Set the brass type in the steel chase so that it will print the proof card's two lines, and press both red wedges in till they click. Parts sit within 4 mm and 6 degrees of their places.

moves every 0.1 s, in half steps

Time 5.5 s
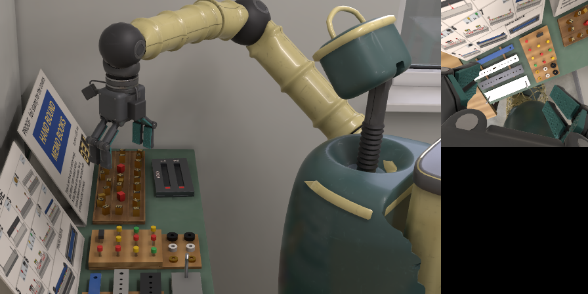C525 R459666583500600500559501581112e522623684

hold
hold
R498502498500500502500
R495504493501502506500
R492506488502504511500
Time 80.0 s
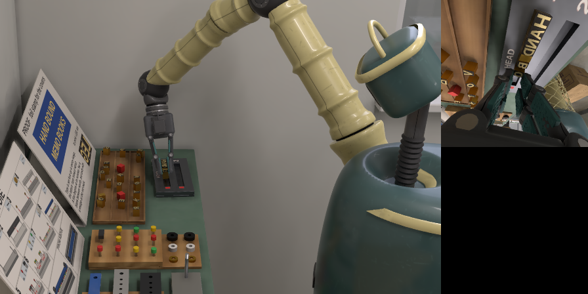C525 R474735701516587454598489515016e535603675

R507506503498500520500
R506504503499500516500
R504502503498500510500
R501502504499500506500
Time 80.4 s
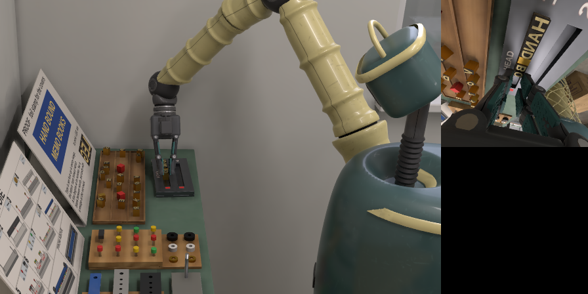C525 R474737701507588453599500515016e542602680

hold
hold
R500500500
R500500500500500500510
R500500500500500500508
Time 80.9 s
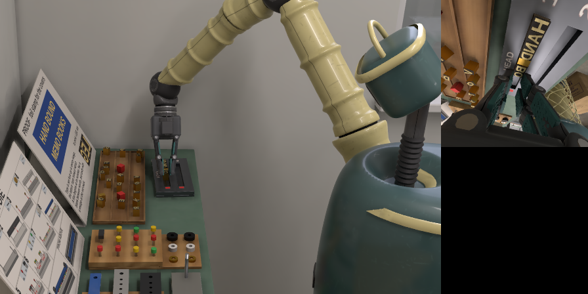C525 R475737701507588453599501515016e543602682

hold
hold
hold
R502492500
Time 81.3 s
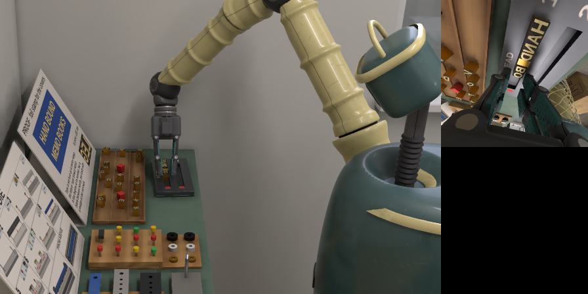C525 R475737701507588453599501515024e543602682

R500486500
R500480498
R498476498
R486472499500498500500
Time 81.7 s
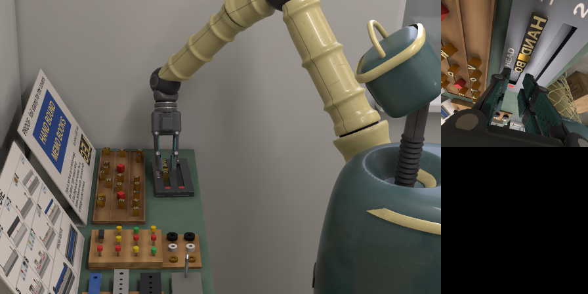C525 R475733701506588453599501515024e545600680

R467474502500496498500
R438482503500494498500
R412490504500492500500
R393496504500490500500
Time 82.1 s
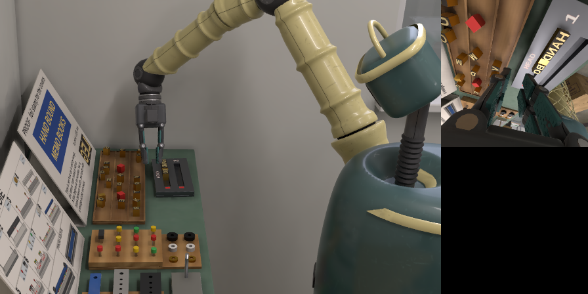C525 R462728702509588453598500519024e537604679

R389500505500490500500
R391504506500490502500
R402508504500492502500
R428512503500494502500
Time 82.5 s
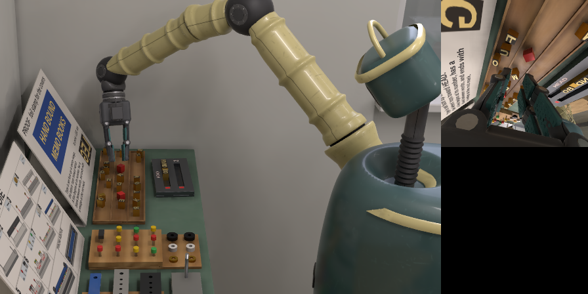C525 R439729704513588454596500527024e521617679

R457514502
R482508501
hold
R500500498
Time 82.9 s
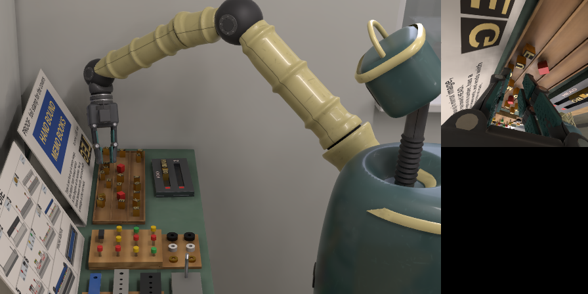C525 R433731704513588454596500528024e517622679

hold
R500502500
R502508502
R502516502
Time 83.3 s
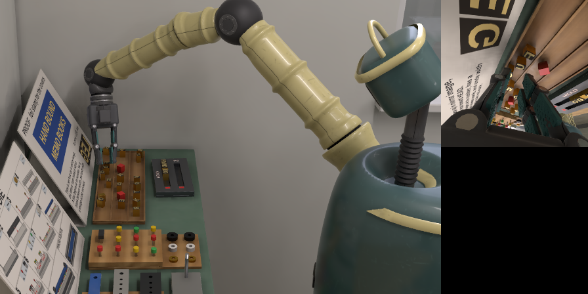C525 R433732704513588454596501528024e517622679

R500520500500498500500
R500518500
R500510500
R500504498
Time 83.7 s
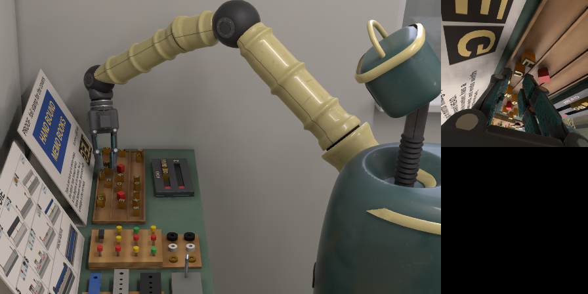C525 R433736705513588454596500529024e516624680

hold
R500500498500500500476
hold
hold
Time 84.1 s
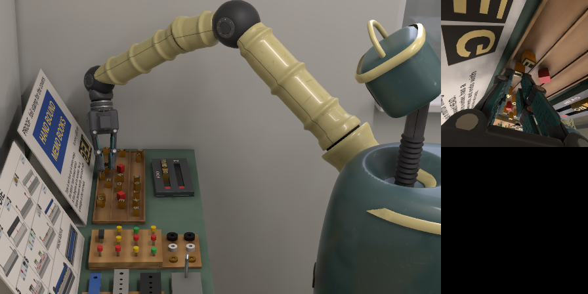C525 R433736705513588454596501529016e516624680

hold
R500494500
R500486500
R500476500
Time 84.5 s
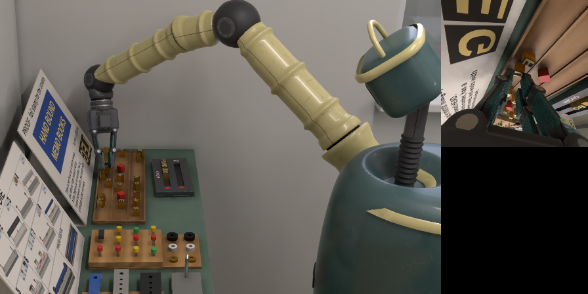C525 R433735705513588454596501529016e516624680

R500466498
R509462498500502498500
R521466496501502496500
R547474491503504494500
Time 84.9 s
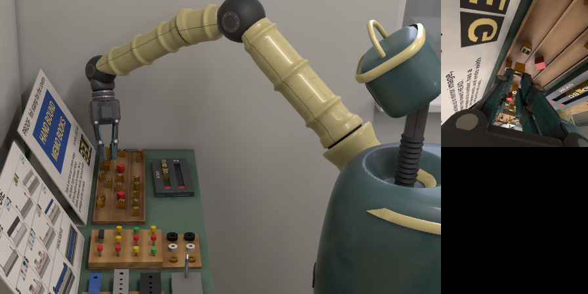C525 R435728704514588454596499528016e519619679

R574484486504508491500e533450474
R597492482503510486500
R605498481503510482500
R607502484503508482500
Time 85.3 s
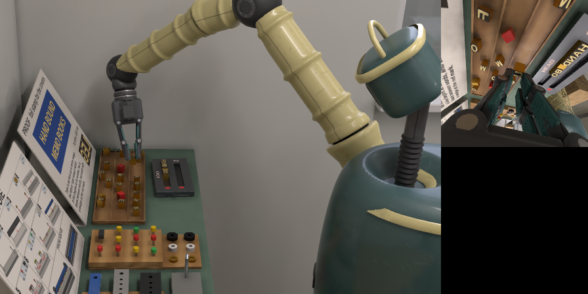C525 R457726700519587456597489520016e530605672

R603506483503508482500
R586512486503508486500
R557516490502504490500
R529514495
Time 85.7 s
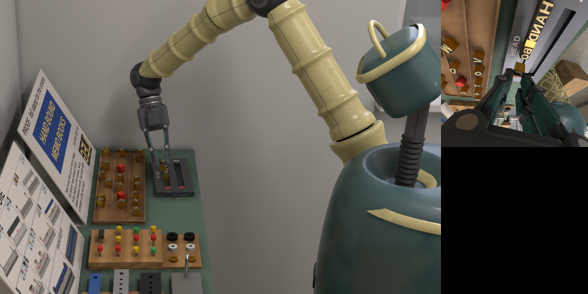C525 R472728698524587456597481515016e534602669

R511508498501500496500
hold
hold
hold
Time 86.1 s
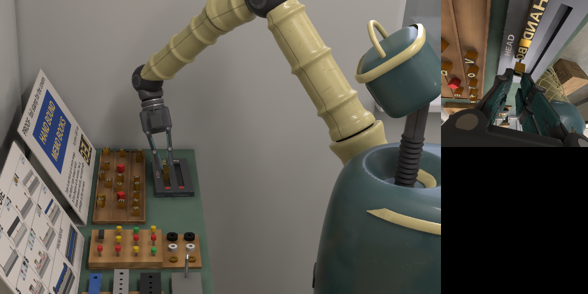C525 R474730698525586456597479515016e533602669

R500502500
R498506498
R499508496
R500510498
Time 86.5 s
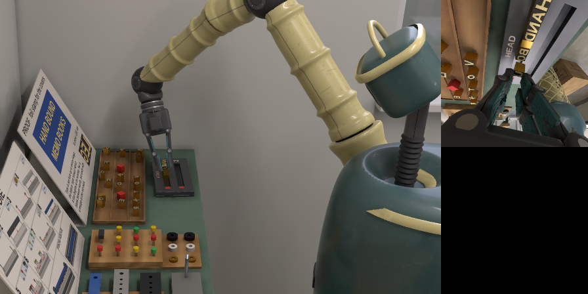C525 R473731697525586456597479515016e533602669

R500510500
R500510500
R500510498
R500508498
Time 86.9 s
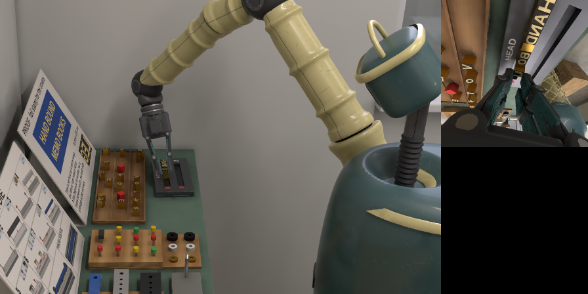C525 R473734697525586456597479515016e532603670

R500506500
R498504500
R496502499500500502500
R498502500499500504500
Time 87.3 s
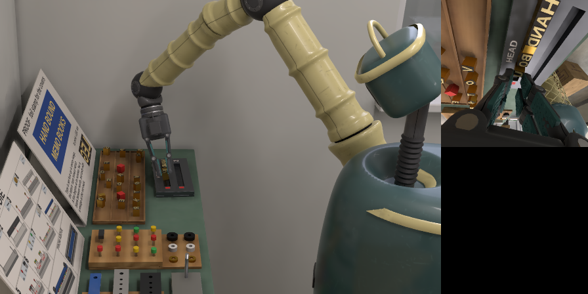C525 R473735697524586456597480515016e532604671

R502504500499500508500
R504504501497500516500
R506504501496500522500
R508504501498500522500
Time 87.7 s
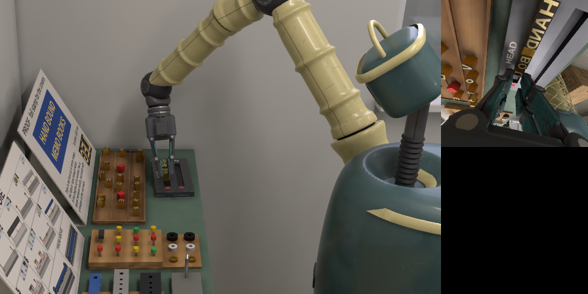C525 R475736698512588454599494515016e540601677

R507506503499500518500
R503504505498500512500
R501504504499500506500
hold
